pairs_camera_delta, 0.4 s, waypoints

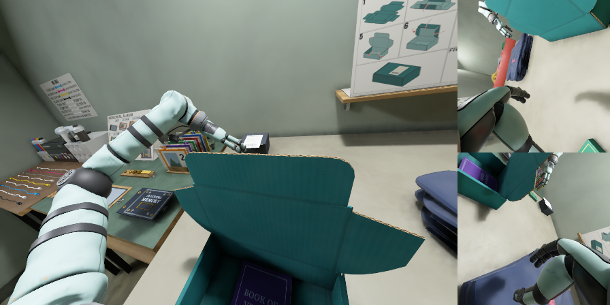R 383 135 56, 38 77 52, -33 -41 85, 48, tips 12 9 105, 18 69 105, 4 69 105. L -5 -6 502, 41 58 70, -80 -13 58, 81, tips 13 22 97, 17 -100 98, 3 -101 99. Base. Head 37 14. Camera 1196, -22 -84 -50

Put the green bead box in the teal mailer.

R: position x=+0 y=+0 z=+0 rotation rx=+0.2 ry=-0.1 rz=+0.0 grip=+1 thumb thumb_x=+0 thumb_y=+0 thumb_z=+0 index index_x=+0 index_y=+0 index_z=+0 | L: position x=+1 y=+9 z=+30 thumb thumb_x=+0 thumb_y=-7 thumb_z=+4 index index_x=+0 index_y=+9 index_z=+5 middle middle_x=+0 middle_y=+7 middle_z=+4 | base forward=+1 left=+0 turn_left=-0.1 | head pan=+0.1 tilt=+0.0
